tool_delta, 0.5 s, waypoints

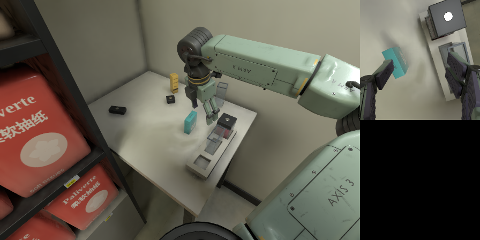R 83 392 441, 18 97 13, 57 0 -82, 84. Base. Head 18 45. Camera 531, 0 70 71, 100 0 0

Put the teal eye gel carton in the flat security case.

R494468511486489581500 E500500
